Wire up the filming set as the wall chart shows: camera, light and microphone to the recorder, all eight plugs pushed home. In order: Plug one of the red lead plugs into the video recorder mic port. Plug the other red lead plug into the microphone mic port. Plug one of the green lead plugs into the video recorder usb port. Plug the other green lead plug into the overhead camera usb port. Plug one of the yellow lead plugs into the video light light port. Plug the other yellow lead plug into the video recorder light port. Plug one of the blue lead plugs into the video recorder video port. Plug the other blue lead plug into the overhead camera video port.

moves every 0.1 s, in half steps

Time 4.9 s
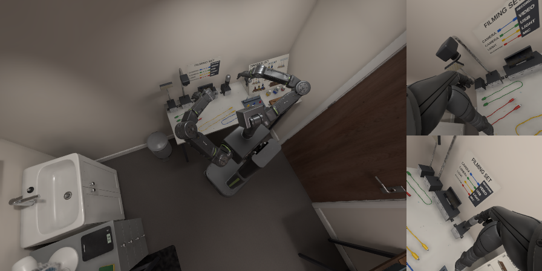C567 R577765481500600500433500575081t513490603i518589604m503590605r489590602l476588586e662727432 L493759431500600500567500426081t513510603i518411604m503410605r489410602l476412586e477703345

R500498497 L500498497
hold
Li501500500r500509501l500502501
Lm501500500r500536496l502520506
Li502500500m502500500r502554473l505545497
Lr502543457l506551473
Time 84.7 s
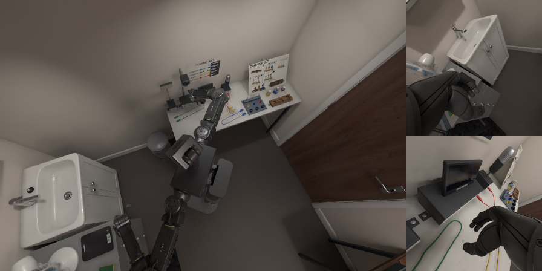C567 R493826471486599490586517548031t513517605i520561605m505561605r492533555l482533550e528738424 L381790238519598500598481500026t513480604i520441605m505441605r491466556l482467550e443734179

hold
hold
hold
hold
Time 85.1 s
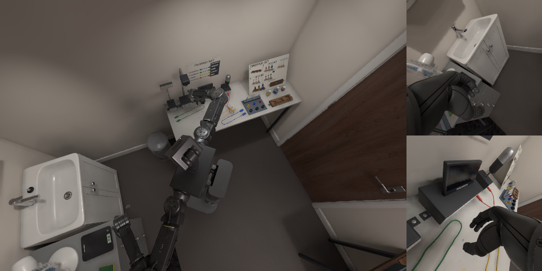C567 R493826471486599491586517548031t513517605i520561605m505561605r492533555l482533550e528738424 L380791237520598500598480500026t513480604i520441605m505441605r491466556l482467550e443734179

hold
R488502495500490500500
R475504489503478500500
R459506483506464500500
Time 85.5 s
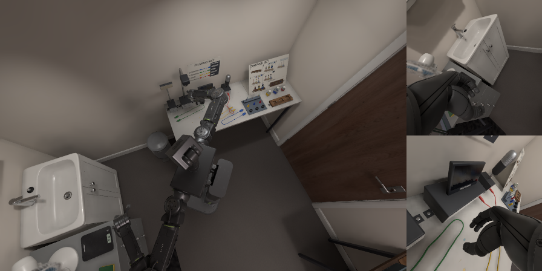C567 R490827470487599490583516554031t513517605i520561605m505561605r492533555l482533550e528738424 L380790237519598500598481500026t513480604i520441605m505441605r491466556l482467550e443734179

R447508478506454500500
R436510476507444498500
R429512475507438498500
R423514473508432499500
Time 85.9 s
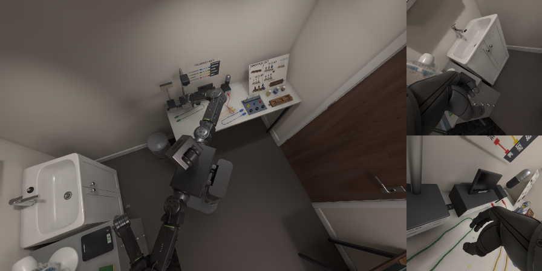C567 R480829467491599491562513577031t513517605i520561605m505561605r492533555l482533550e526739425 L380791237519598500598481500026t513480604i520441605m505441605r491466556l482467550e443734179

R420514470508430499500
R421514469508430499500
R421514469508430499500
R421514469508430499500
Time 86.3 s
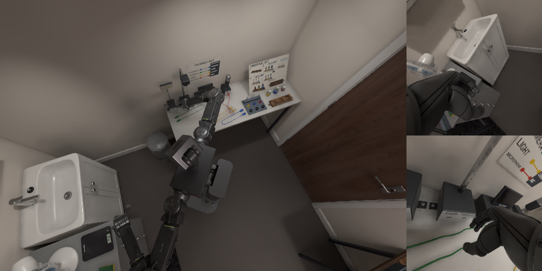C567 R467831462495600493528508596031t513517605i520561605m505561605r492533555l482533550e522740426 L380791237520598500598480500026t513480604i520441605m505441605r491466556l482467550e443734179

R423514470508430499500
R424514471508432499500
R429512473507436501500
R436512476506442500500
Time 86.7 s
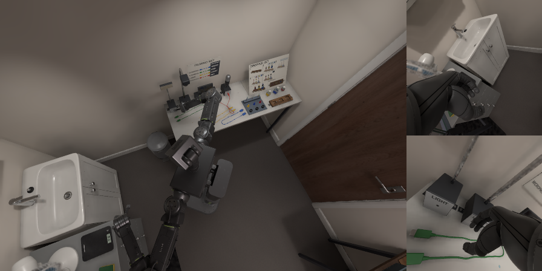C567 R455834458498600496491504600031t513517605i520561605m505561605r492533555l482533550e517742427 L380791237520598500598480500026t513480604i520441605m505441605r491466556l482467550e443734179

R442510476506448500500
R449508480506454500500
R455508482506458500500
R461506484504464501500
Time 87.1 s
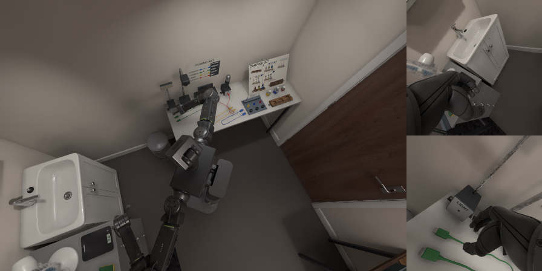C567 R447835455500600499465501594031t513517605i520561605m505561605r492533555l482533550e514743428 L380791237519598500598481500026t513480604i520441605m505441605r491466556l482467550e443734179

R468506488503470500500
R478502492502480501500
hold
hold
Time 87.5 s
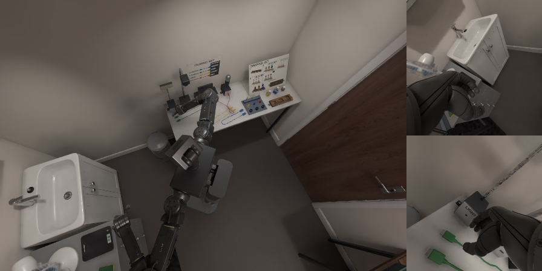C567 R443836454500600500455500589031t513517605i520561605m505561605r492533555l482533550e512744428 L380791237520598500598480500026t513480604i520441605m505441605r491466556l482467550e443734179

hold
R501500498
hold
R497508495500498500500t500502500i500498500m500498500
R488524490500496500500t500506499i500497500l500500499
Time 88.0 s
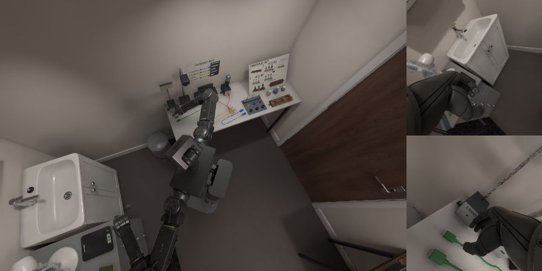C567 R442837453500600500455500589029t513518605i520560605m505560605r492533555l482533550e512744428 L380791237519598500598481500026t513480604i520441605m505441605r491466556l482467550e443734179

R482540487501492498500t500503500l501500500e459514504
R479550484501492498500t500502500
R482552487503492500500t500505499i500497499m500497499r500501499l500500499
R489550491t500501500i500499500m500499500r500501500l500501500
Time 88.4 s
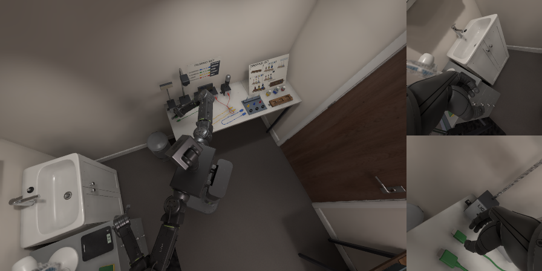C567 R439845451500600500451500587022t513523604i520557605m505558605r492534555l482533549e505747428 L380791237520598500598480500026t513480604i520441605m505441605r491466556l482467550e443734179

R495544496500498500500t500504499i500497500m500498500
R500536497t500498501i500500501r500500501l500500501
R501526498
Ri500501500
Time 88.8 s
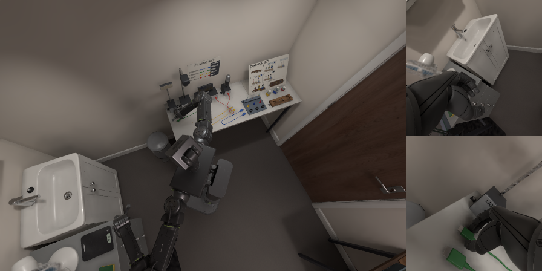C567 R439850451500600500450500587022t513522605i520557606m505557605r492534555l482533550e501750428 L380791237519598500598481500026t513480604i520441605m505441605r491466556l482467550e444734179

Rt500499500
hold
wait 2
Rt500505500i500495500m500496501
hold
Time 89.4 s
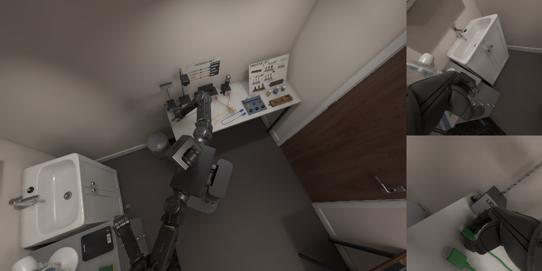C567 R439851451500600500450500587019t512524605i520555606m505555605r492534555l482533550e501751428 L380791237519598500598481500026t513480604i520441605m505441605r491466556l482467550e443734179

Rt500505500i500494500m500495500
Rt500505500i500494500m500494500
R501502498t500501500i500497500m500498500
R501502498t501510497i499495498m500496498r500500499l500500499
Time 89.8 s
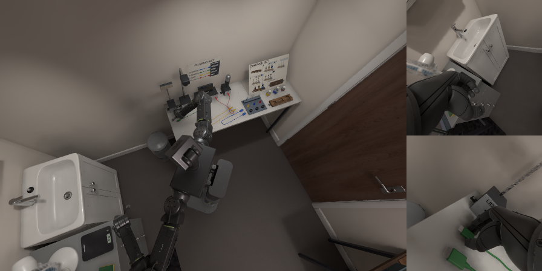C567 R439850451500600500451500587014t512525605i520552606m505552606r492534555l482533550e501751428 L380791237519598500598481500026t513480604i520441605m505441605r491466556l482467550e443734179

Rt502518493i499492496m499493496r500500497l501500498
Rt503524490i498489495m499490494
Rt503523491m499490495l501500498
Rr500500498l501500498
